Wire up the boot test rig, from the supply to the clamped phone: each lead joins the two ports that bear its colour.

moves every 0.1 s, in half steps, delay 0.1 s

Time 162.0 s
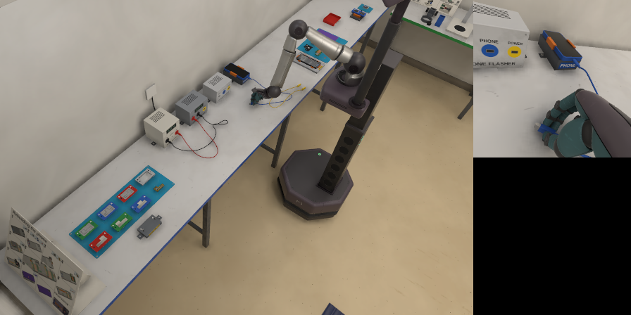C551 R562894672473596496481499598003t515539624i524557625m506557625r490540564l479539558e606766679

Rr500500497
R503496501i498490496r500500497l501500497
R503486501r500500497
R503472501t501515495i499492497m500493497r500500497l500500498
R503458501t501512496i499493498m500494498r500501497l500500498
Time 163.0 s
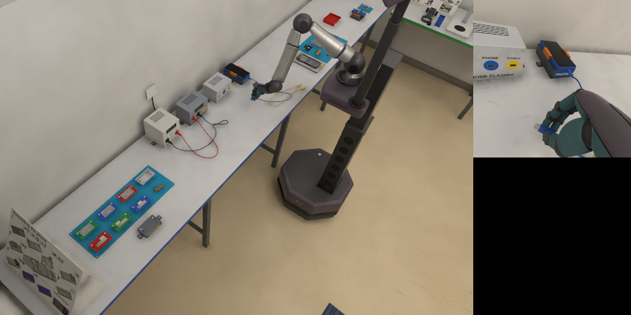C551 R562883672473596496481499598003t515538624i523556626m506557625r490541557l479540552e610757679

hold
hold
R496492500485508498500i499493497r500502499l500501500
R489486502472514496500
R483482503463520497500
R482486501461520498500
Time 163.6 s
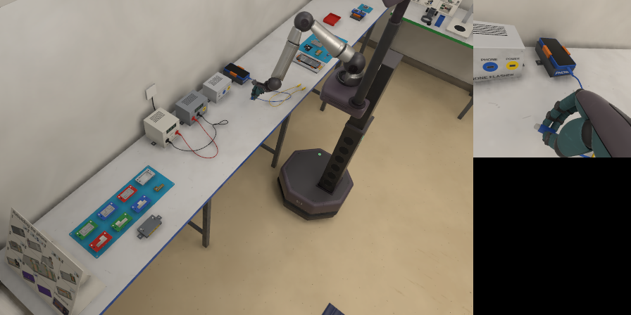C551 R561882671474596487487510599003t515538624i524556625m506557625r490543556l478542551e613755685

R481490500461522498500
R478494499461522498500
R478498499461522501500
R479500501459520502500
R479502501460520503500
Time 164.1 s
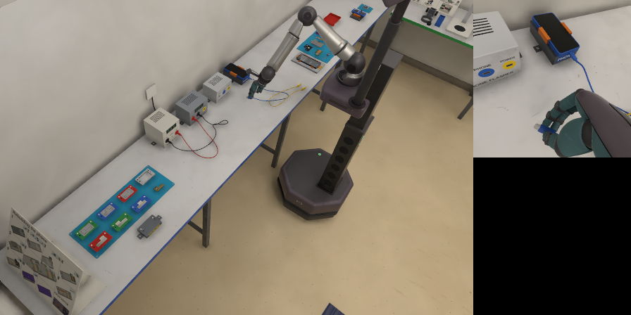C551 R555880670471588463504539592003t515538624i524556625m506557625r490543556l478542551e618757698

R481504500461520505500
R481506500461522505500
R481508500462522507500
R481508500462522507500
R481508500461520509500
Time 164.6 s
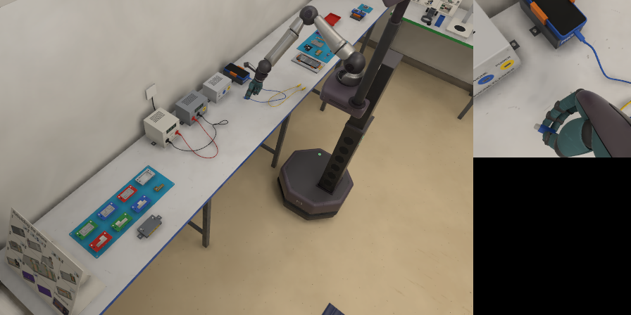C551 R549881669458571443517568572003t515538624i524556625m506557625r490543556l478542551e623765711

R482508501461520509500
R482510501462522511500
R482510501463522513500
R484512500463522513500
R484512500464520515500
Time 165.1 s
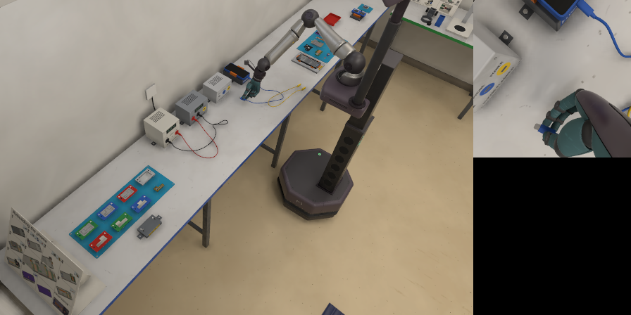C551 R544883669443548433520587545003t515538624i524556625m506557625r490543556l478542551e630778722

R484512500463520516500
R482512501464522517500
R483512503465522519500
R483512503468522520500
R484512505469520519500
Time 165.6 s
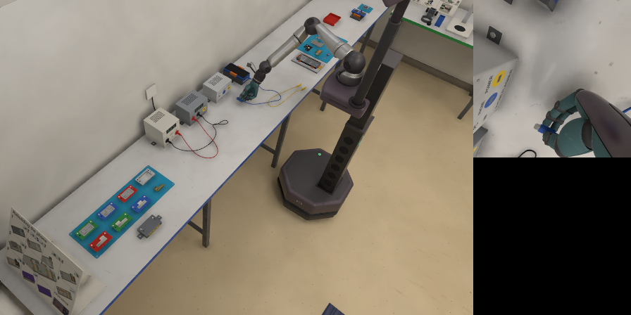C551 R539885669429523434514597519003t515538624i524556625m506557625r490543556l478542551e639798731

R490508503478514513500
hold
hold
hold
hold
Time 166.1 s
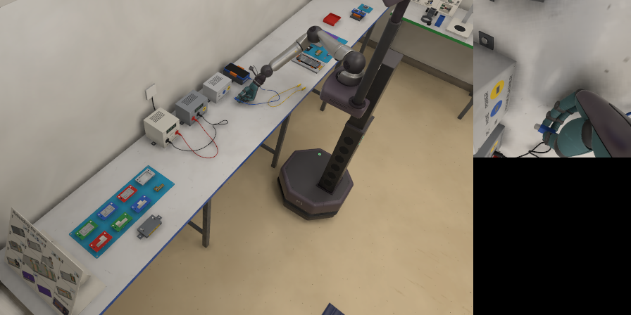C551 R537886670422510438508600506003t515538624i524556625m506557625r490543556l478542551e644807733

hold
hold
R502500496
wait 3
R491498508
R478498518497500499500
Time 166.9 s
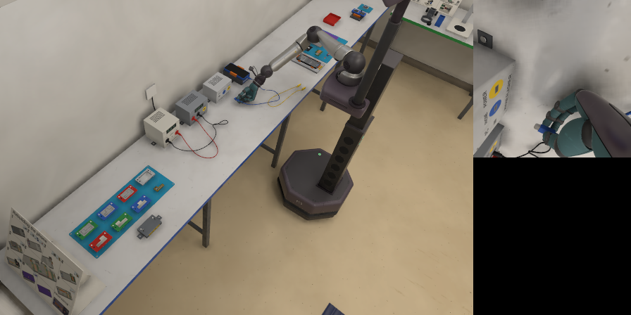C551 R537886670422510438508600506003t515538624i524556625m506557625r490543556l478542551e644808733

R464498526
R460498531497500499500
R460498531497500499500
R463500527497500499500
R470500523497500499500
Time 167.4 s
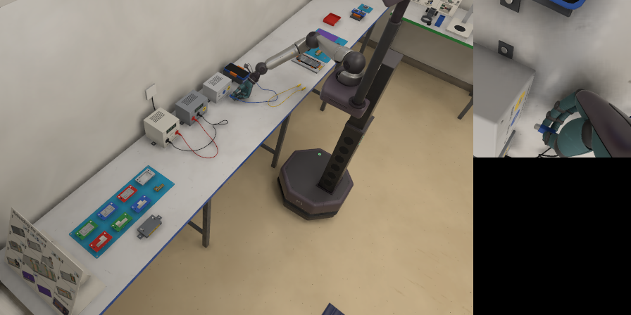C551 R528886677422509437508600504003t515538624i524556625m506557625r490543556l478542551e644817731

R476498519
R483498515
R487496510
R491498508
R492498507
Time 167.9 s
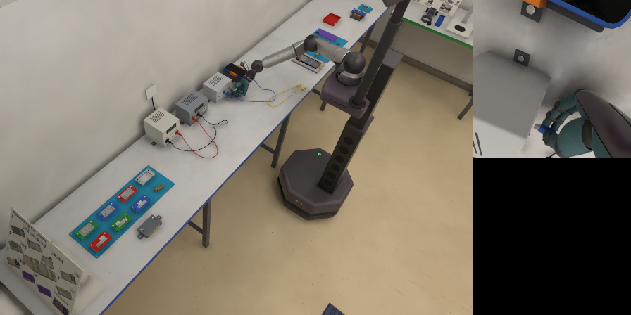C551 R523886680423509437509600503003t515538624i524556625m506557625r490543556l478542551e642820729

R494498506
R495498503
R495498503
R496500505
Ri498492497
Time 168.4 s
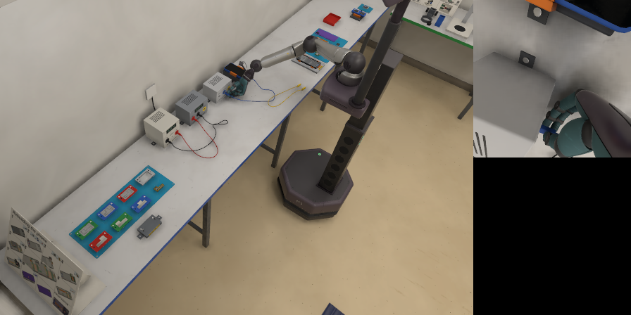C551 R522886681423509437509600503003t514538624i524556625m506557625r490543556l478542551e642821728

Rt502515495i498491497m500493497
Rt503517493i498491496m500491496
Ri498491496
Rm499491496
R499496503t505523490i498488495m498489494r500500501
R498494504t508539478i496480490m498480489r500499501
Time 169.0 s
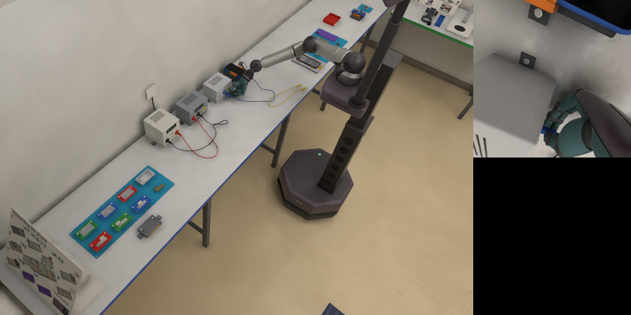C551 R522886681423509437509600503003t513539624i523555625m506557625r490543556l478542551e642821728

R495494508t511549465i495473485m498474484
R494494509t511549464
R490492511i494473484m498473483
R490490511m498473483r500501499
R487488513t513547465i495472484
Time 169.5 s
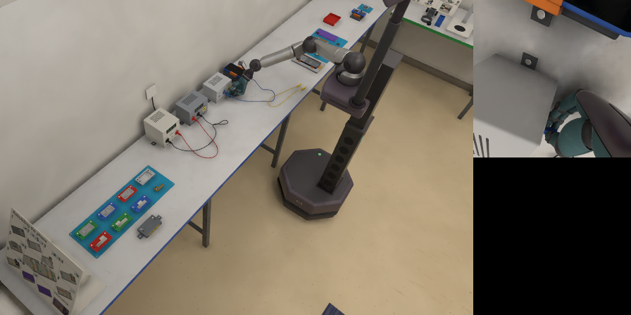C551 R521886681423509437510599503001t512541623i523555625m506558625r490543556l478542551e641821727

R485486514
R483486515
R482484516t512548464i495473485
R482482516
R482482516e492490498
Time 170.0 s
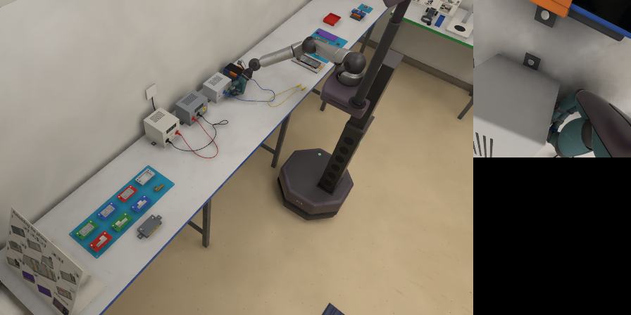C551 R520886682424510436510599503000t511541622i523556625m506558625r490543556l478542551e640822727

Re492490498
hold
hold
hold
R492488510
R494492506
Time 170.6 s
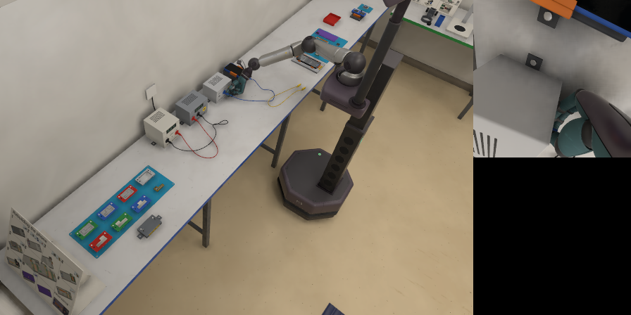C551 R520885682423510436511599503001t512541623i523556625m506558625r490543556l478542551e640821727

R499496503501502502500
R503498501500500500500
R504498500
R506498499500500500500
R506498499
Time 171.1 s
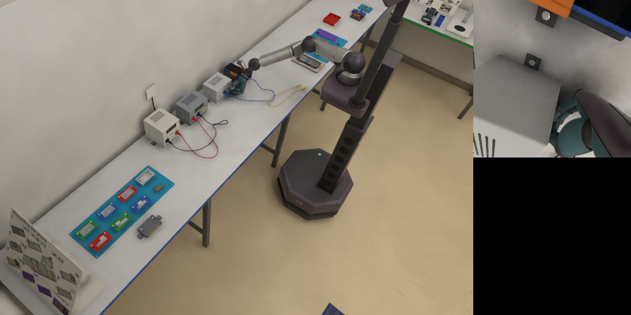C551 R520886682423510437511599503001t513541623i523556625m507557625r490543556l478542551e640820727

R506498499t511546466i495474486m498474484
hold
Rt511548463i494473484m498473482
hold
R506498499500498500500t508539476i496479490m499479488
Rt502515494i498493497m500492496
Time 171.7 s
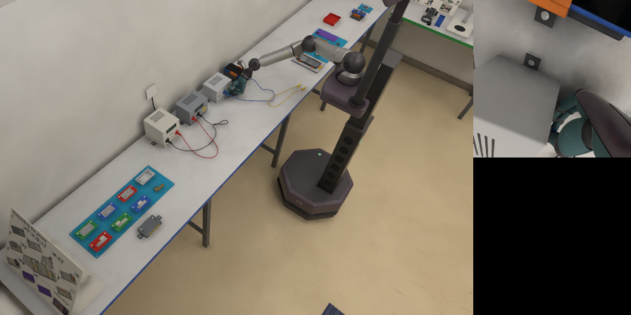C551 R520886682423510437511599503001t513541623i524556625m506557625r490543556l478542551e640820727

Rt500499500i500501500m500501500
Rt500497500i501503500m500503500
Rt500496500i500504500m500505500
Rt501494501i500505500m500505500r500498503l501498502
Ri500502500m500501500r500499503l500499502
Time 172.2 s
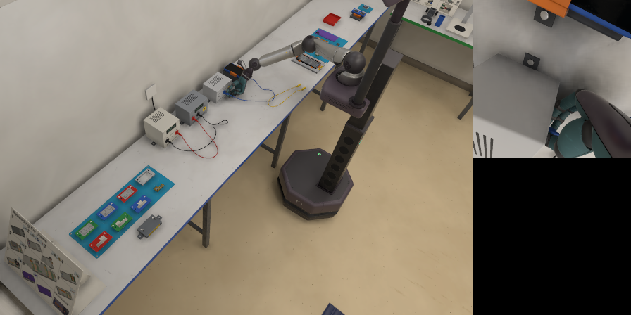C551 R521886682424510436511599503010t513536623i523560625m506562625r490543556l478542551e640820727

Rr500498506l500498505
Rt501499500r500499504l500500504
R511498503l501500502
R523494507r500500502l501500502
R540490511r500500502l500500502
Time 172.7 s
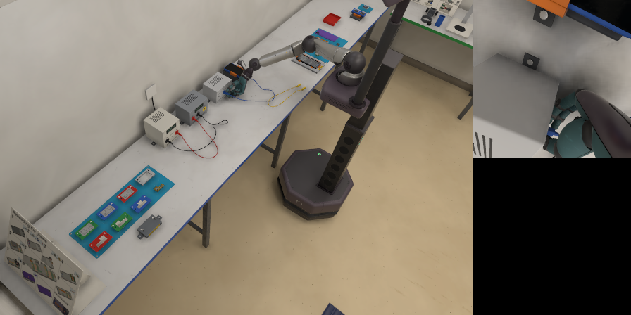C551 R522886682424510436511599503015t515532624i523562625m506562625r490541562l478540556e642820728

R551482511r500500502
R556468503r500500502l500500501
R554456493502500499500
R542458488515500493500
R529464490527500486500r500499501l501499501
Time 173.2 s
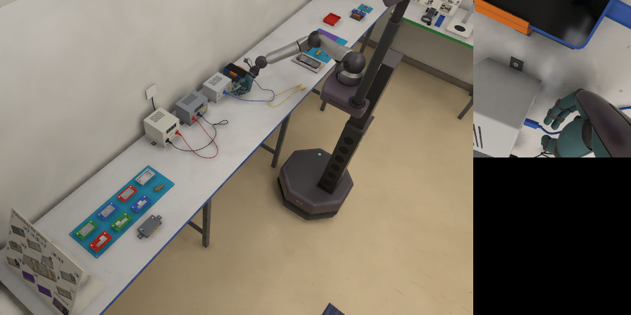C551 R533880683423511437511599504015t515532624i523562625m506562625r490541565l478540559e649810735

R521470492535500481500
R520472498539500479500e437340461
R523472503541502480500e436346445
R523472507540504478500e444362435
R525474511539506479500
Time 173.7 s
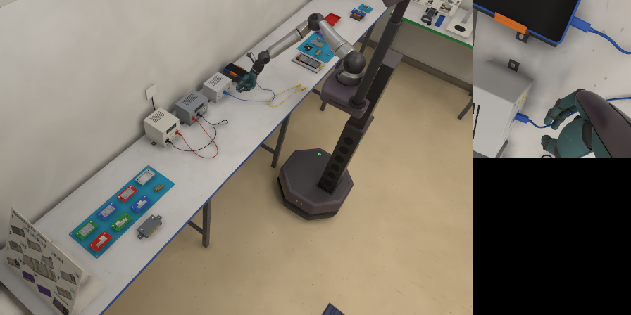C551 R538874682427539444526592531015t515532624i523562625m506562625r490540566l479539560e636776727

R524476513539508479500
R527476514538510477500
R526476517538512477500
R529478520535514477500
R531478524535516477500
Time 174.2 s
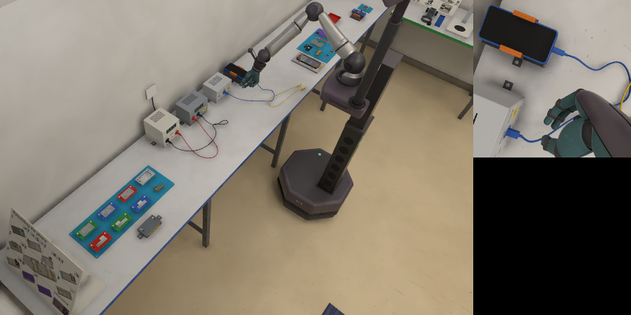C551 R544870687434568468545570555015t515532624i523562625m506562625r490540566l479539560e628757711

R532478525530522477500
R534480526529526478500
R537480529524530478500
R538478531521534480500
R539478530516538483500
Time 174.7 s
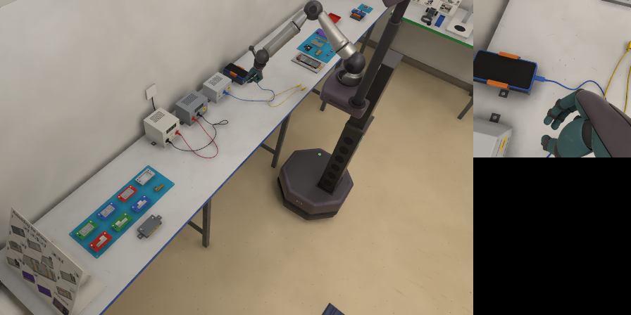C551 R551866694442581494565550557015t515532624i523561625m506562625r490540566l479539560e624751701

R543480528511540487500t500494500i500506500m500505500
R553484526507540489500
R567490525504540488500
R580494524503540486500
R588496522503542486500
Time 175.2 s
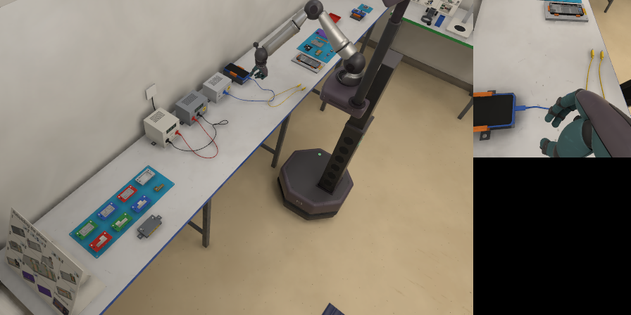C551 R563863701453587516585539536025t515527624i523567625m506567625r490540566l479539560e625748700

R591498519502542487500
R590500518501544486500
R590502518500544484500
R592502517500544484500
R591504515498542485500
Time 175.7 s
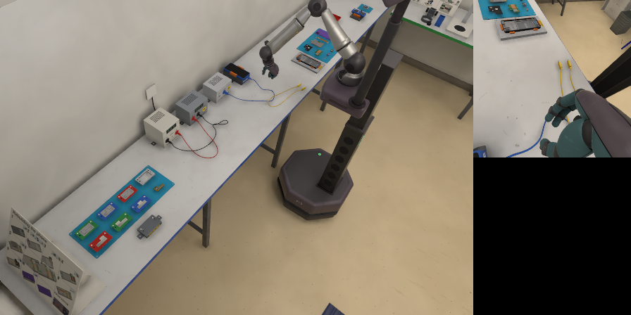C551 R584864706472591530596528506026t515526624i523567625m506567625r490540566l479539560e630746703

R591508515496542486500
R591512515496544486500
R591516515494544487500
R589518516493544485500
R587522515492542486500
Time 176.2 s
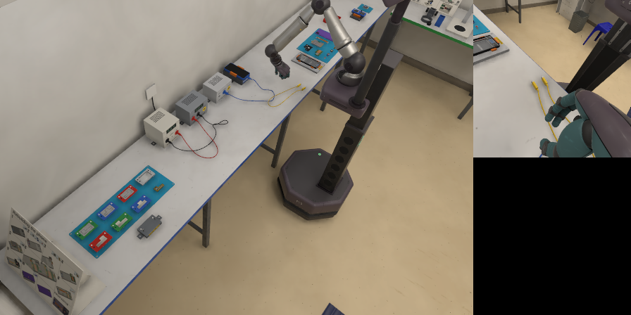C551 R605866709493594534594517472026t515526624i523567625m506567625r490540566l479539560e635746709

R585528516492542486500
R584534519491542489500
R580542519491542489500
R574546521489542490500
R560546518490536492500
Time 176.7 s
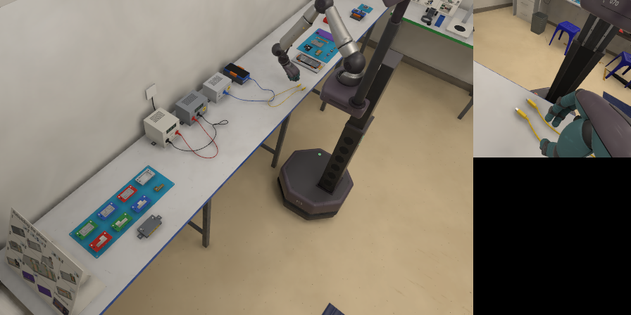C551 R624874713512596526581506442026t515526624i523567625m506567625r490540566l479539560e642752719

R546540514491530494500
R527524509
R514510503499508498500
hold
R502500499
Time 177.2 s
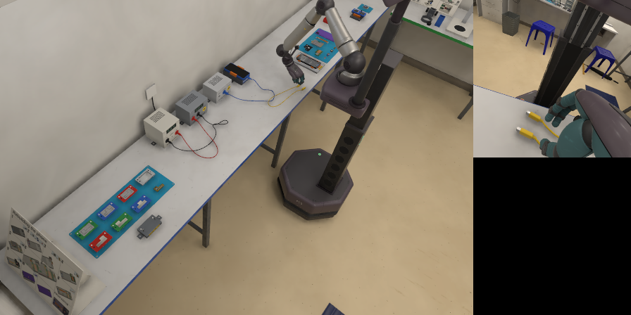C551 R632880715520596519570500429026t515526624i523567625m506567625r490540566l479539560e645757724

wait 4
R500498500
hold
hold
hold
R509512506
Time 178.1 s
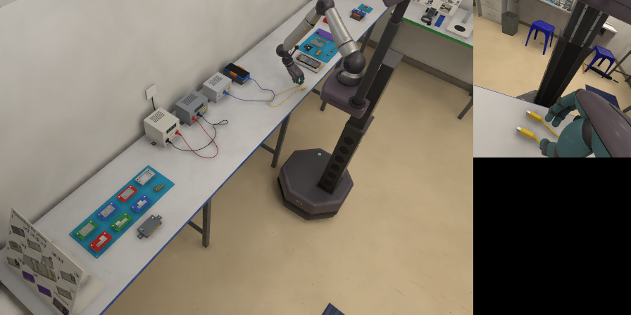C551 R632881715520596519570500429026t515526624i523567625m506567625r490540566l479539560e645757724

R514524512
R519534516
R520538518
R518540515
R514538512
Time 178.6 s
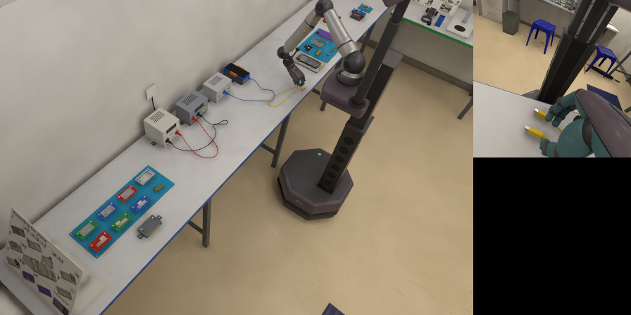C551 R635888719520596519570500429026t515526624i523567625m506567625r490540566l479539560e645762727

R512532509
R509524506
R508518505
R504514502
R505510501501500502500
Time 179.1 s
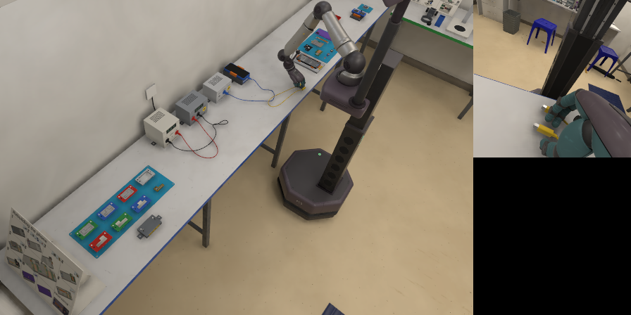C551 R637893720520596519570500428026t515526624i523567625m506566625r490540566l479539560e644767729

Rm500501500
hold
Rm500502501
Rt500504500i500496500m500498501
Rm500497501
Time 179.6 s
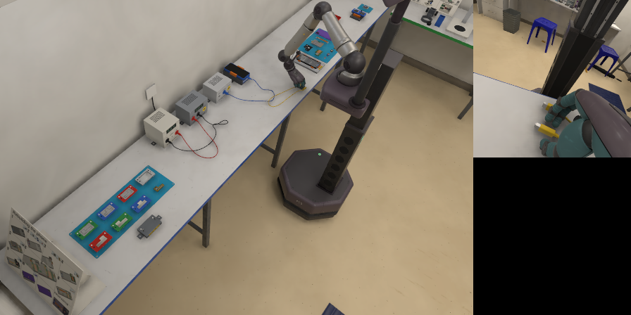C551 R637894720520596519570500428024t515527624i523567625m506566624r490540566l479539560e644767729

Rt500504500i500495500m500497501
Rt500504500i500495500m500496500
Ri500495500m500496500
Rt500503500i500495500m500496500
Rt500503500i500495500m500496500
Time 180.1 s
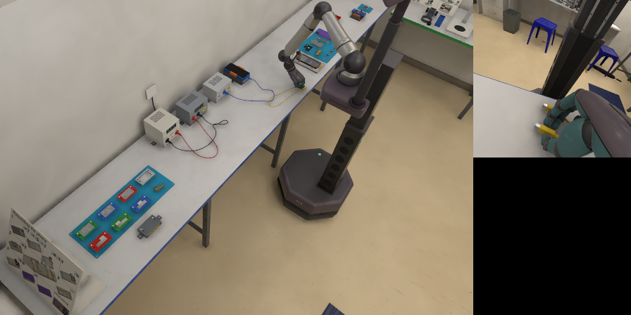C551 R637894720520596519570500429012t515533624i523558625m506562625r490540566l479539560e644767729

Rt500503500i500495500m500496500
Rt500504500i500495500m500496500
Rt501500500i500499499m500501500
Rt501506498i499496498m500498499r500500499l500500499
Rt502514495i498493497m500495498r500500497l500500498
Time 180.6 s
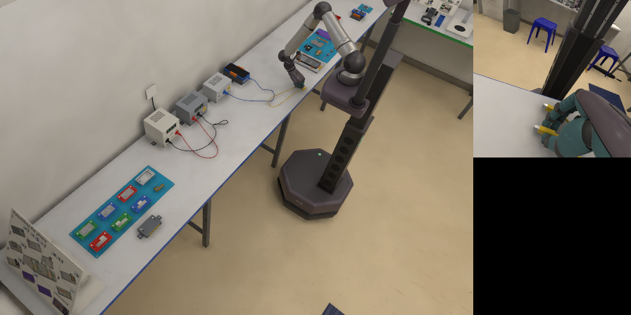C551 R637894720520596519570500429007t515536624i524555625m506559624r490540566l479539559e644767729

R500502500t502519493i498490496m499492497l501500497
Rr500500497
R500500500i498489496m499493497r500500497l501500497
R500492500r500500497
R500480500r500500497l500500498
